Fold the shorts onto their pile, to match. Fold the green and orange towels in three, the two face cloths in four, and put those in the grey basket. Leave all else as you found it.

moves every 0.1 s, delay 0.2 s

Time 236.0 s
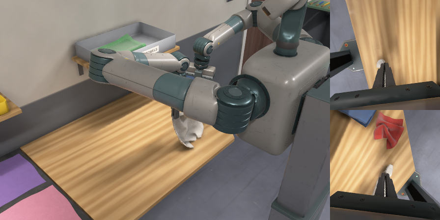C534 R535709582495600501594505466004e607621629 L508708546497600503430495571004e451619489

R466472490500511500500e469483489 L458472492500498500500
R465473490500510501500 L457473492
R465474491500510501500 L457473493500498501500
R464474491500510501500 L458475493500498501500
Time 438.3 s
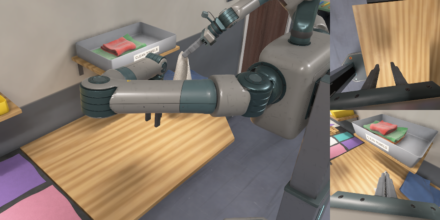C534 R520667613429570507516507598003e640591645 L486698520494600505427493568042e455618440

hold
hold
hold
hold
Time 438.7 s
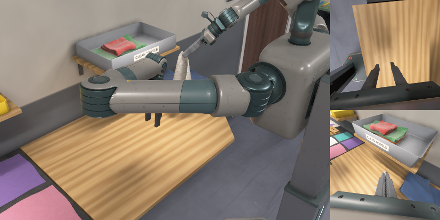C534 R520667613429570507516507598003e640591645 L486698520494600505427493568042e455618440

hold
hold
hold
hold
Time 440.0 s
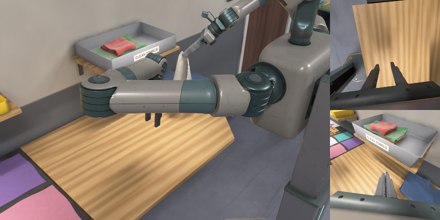C534 R521667613429570507516507598003e640591645 L486698520494600505427493568042e455618440

hold
hold
hold
hold
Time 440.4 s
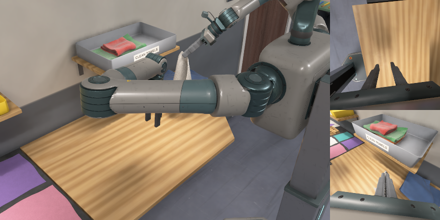C534 R520667613429570507516507598003e640591645 L486698520494600505427493568042e455618440

hold
hold
hold
hold
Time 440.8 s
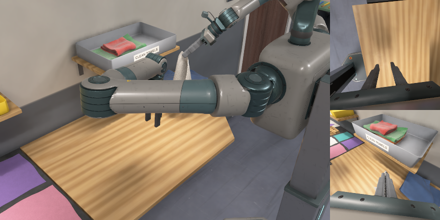C534 R520667613429570507516507598003e640591645 L486698520494600505427493568042e455618440

hold
hold
hold
hold
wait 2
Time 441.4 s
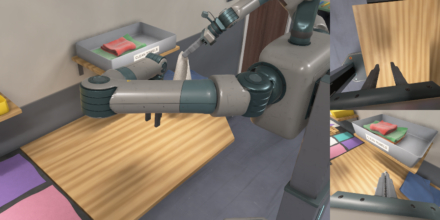C534 R520667613429570507516507598003e640591645 L486698520494600505427493568042e455618440

hold
hold
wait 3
R497500495500502500500
R494500489500505500500e479498497
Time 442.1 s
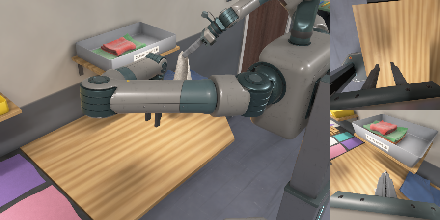C534 R520667613429570507516507598003e640591645 L486698520494600505427493568042e455618440

R488501481500508500500e465497495
R485501475500511499500
R482501471500513499500
R481501470500514499500
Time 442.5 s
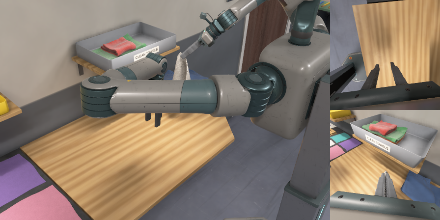C534 R518667609430571511522507597003e634591644 L486698520494600505427493568042e455618440

R481500470499515499500
R482500471499514499500
R482501471499514499500
R483501471500514500500e442494470
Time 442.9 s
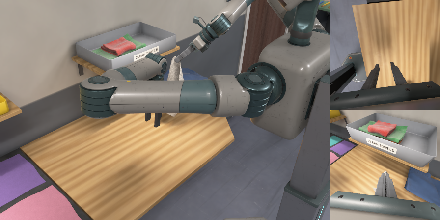C534 R511668600434572522538507592003e615589640 L485698520494600505427493568042e455618440

R482501471500514500500
R482501471500514500500
R482501471499514499500
R483501472499514499500
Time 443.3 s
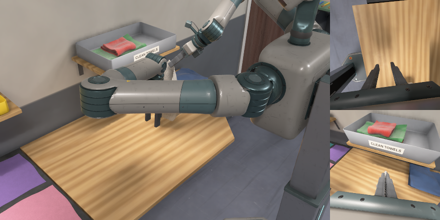C534 R504668590439572532553507585003e595587631 L485698520494600505427493568042e455618440

R485500475499512499500
R489500480500510500500
R493500486500507500500
R496500491500505500500
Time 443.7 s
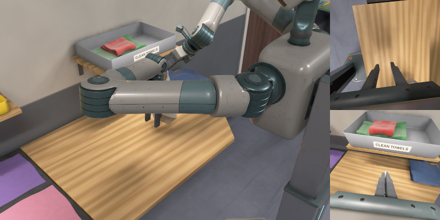C534 R497669581446574541566507575003e578587620 L485698520495600505427493568042e455618440

R498499495
hold
hold
hold
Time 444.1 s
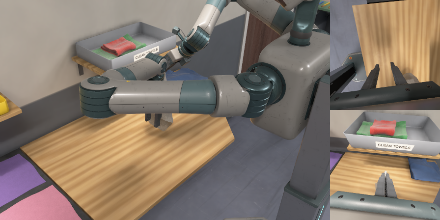C534 R495669578449574544570506571003e572587614 L485698520495600505427493568042e455618440

hold
hold
R502499501
R502499502
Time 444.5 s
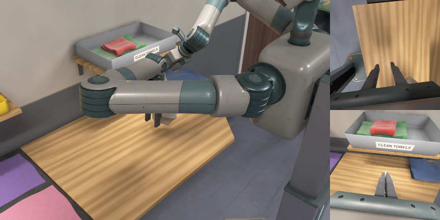C534 R495669578449574544570506571003e572587614 L485698520495600505427493568042e455618440

hold
hold
hold
R502499500
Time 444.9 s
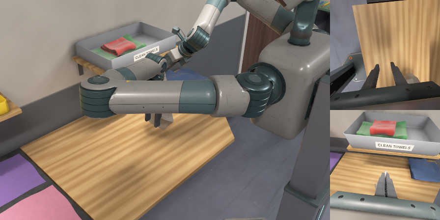C534 R495669578449574544570506571003e572587614 L485698520495600505427493568042e455618440

hold
hold
hold
hold
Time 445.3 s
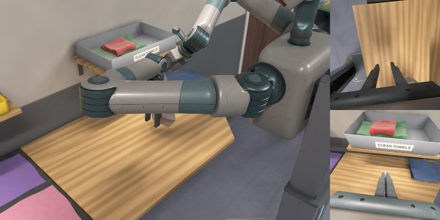C534 R495669578449574544570506571003e572587615 L485698520495600505427493568042e455618440

hold
R503505501499499501500
R505513503498498502500
R508523507497497502500
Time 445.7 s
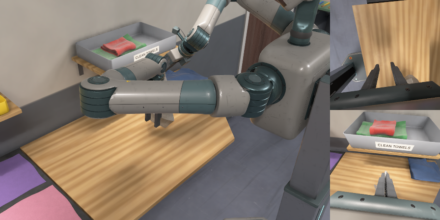C534 R495669578448574544570506571003e572587615 L485698520495600505427493568042e455618440

R511530511497497503500e509523520
R514533514497497503500
R516534514496497502500
R518533515496497502500
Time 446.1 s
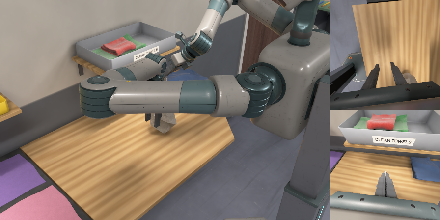C534 R497677581445574540567510573003e574592619 L485698520495600505427493568042e455618440

R519532515495497501500
R521532516496497501500
R521531516496498501500
R522531516496498501500
